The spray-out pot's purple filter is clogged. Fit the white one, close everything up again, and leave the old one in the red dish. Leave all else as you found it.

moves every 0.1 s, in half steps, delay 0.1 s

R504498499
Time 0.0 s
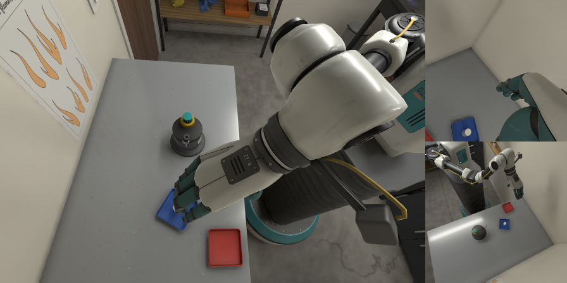C561 R509585267501600500406500467096t515488623i521606624m504606625r487607622l472604602e567593320

R504490499
R504476499e500478502
R504458499e500458502
R504442499e500444502
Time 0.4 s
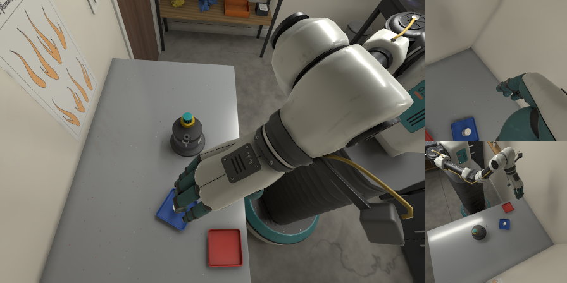C561 R509581267501600500406501467096t515488623i521606624m504606625r487607622l472604602e567589320

R504446499e498446502
R502454498e498454502
R500464498e500462502
R502478500e504476499
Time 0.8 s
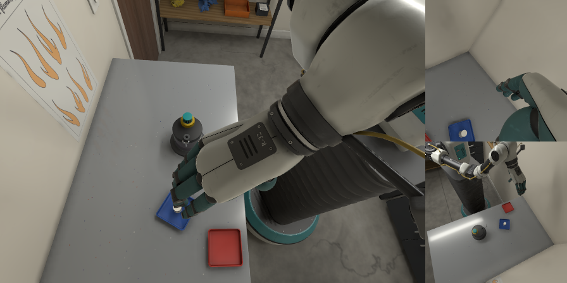C561 R509572267501600500406500467096t515488623i521606624m504606625r487607622l472604602e567581321

hold
R504498499
hold
hold
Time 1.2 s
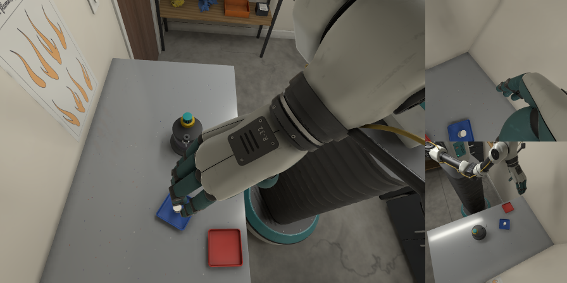C561 R509571267501600500406501467096t515488623i521606624m504606625r487607622l472604602e568578321

hold
B500500502
B500500513
B500500528
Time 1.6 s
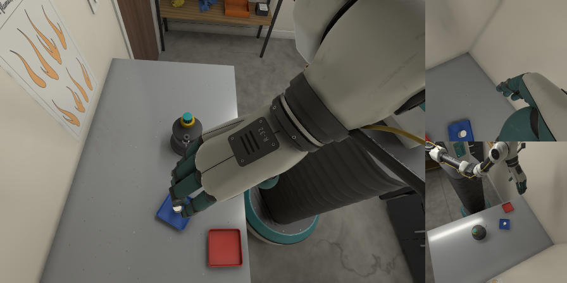C561 R510571266501600499406501466096t515488623i521606624m504606625r487607622l472604602e568578320

B500500539
B500500537
B500500523
hold
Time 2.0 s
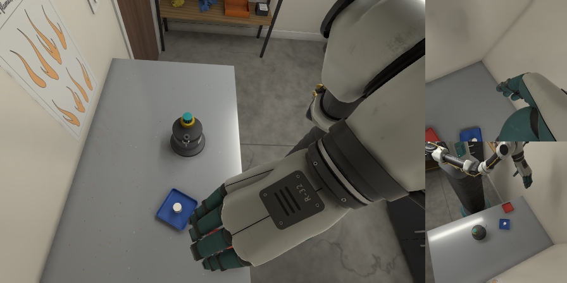C561 R516571253501600500410501457096t515488623i521606624m504606625r487607622l472604602e569578313

hold
hold
hold
hold
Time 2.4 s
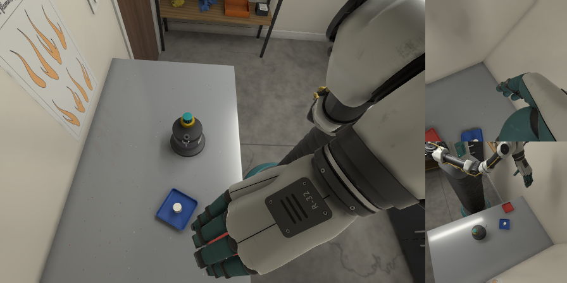C561 R517571253501600500410501457096t515488623i521606624m504606625r487607622l472604602e569578312

hold
hold
hold
R502498502498502500500
R500500502498504498500
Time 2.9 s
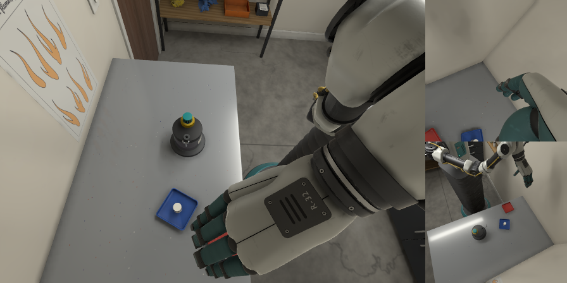C561 R517571253501600499410500457096t515488623i521606624m504606625r487607622l472604602e569578312

R498502502496508499500
R498502502494510499500
R499504504494512499500
R497506505491514497500
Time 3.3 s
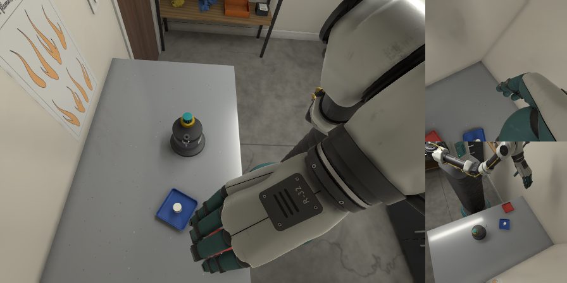C561 R516572253502600496407500462096t515488623i521606624m504606625r487607622l472604602e569579312

R495508505489516496500
R493510507489518496500
R491510510487522496500
R491512510485524496500
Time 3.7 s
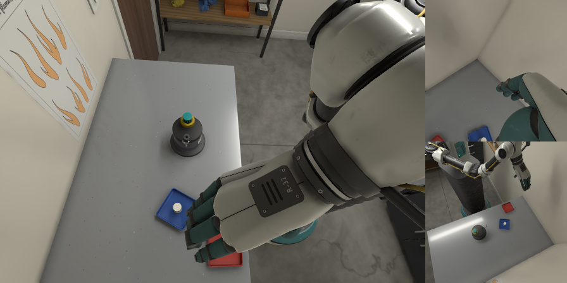C561 R514574255504599487403500475096t515488623i521606624m504606625r487607622l472604602e569583314

R490514512485526496500
R490514512483528497500
R486514514481530497500
R485516517481532495500
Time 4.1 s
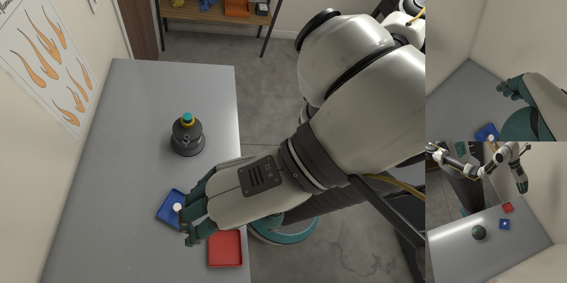C561 R511578257503597475400501494096t515488623i521606624m504606625r487607622l472604602e570588315

R483518519479534495500
R481516519477536498500
R479518522475538498500
R478516526475540498500
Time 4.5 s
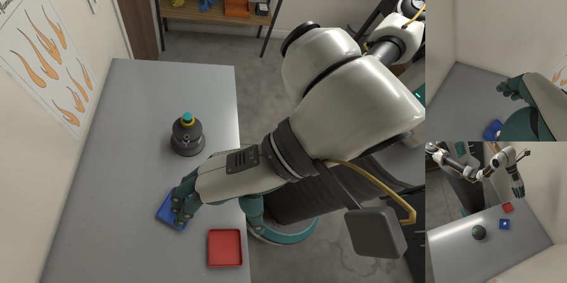C561 R507581260498592462401504515096t515488623i521606624m504606625r487607622l472604602e570592317

R475516531474542500500
R473516533472544503500
R469516536470544505500
R468514540469546507500
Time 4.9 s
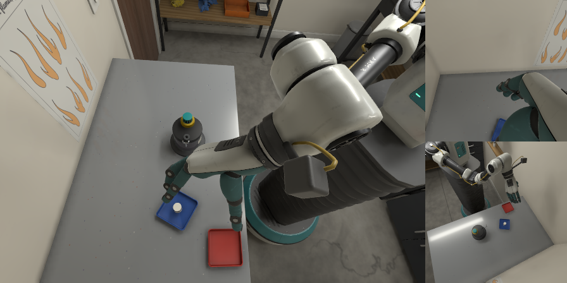C561 R500585265485584447410510542096t515488623i521606624m504606625r487607622l472604602e571599320

R467512546467548510500
R468510550465548510500
R468508554464548512500
R469506558462550516500
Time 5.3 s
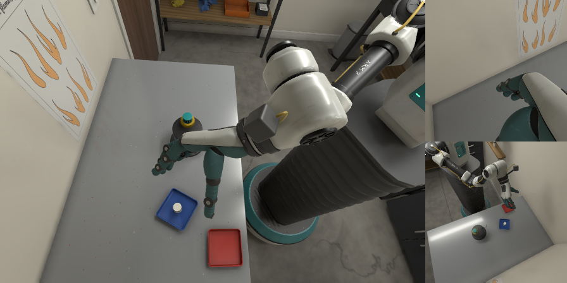C561 R491587276458566438429519568096t515488623i521606624m504606625r487607622l472604602e573609326

R472504563461550519500
R477502567459548521500
R481498570459546523500
R486496573458544525500
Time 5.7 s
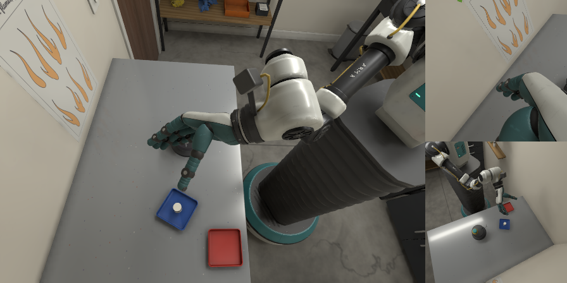C561 R484587290430541441451532581096t515488623i521606624m504606625r487607622l472604602e577617331

R492494574456542528500
R499492577454540530500
R503488581455538534500
R506484582456536540500
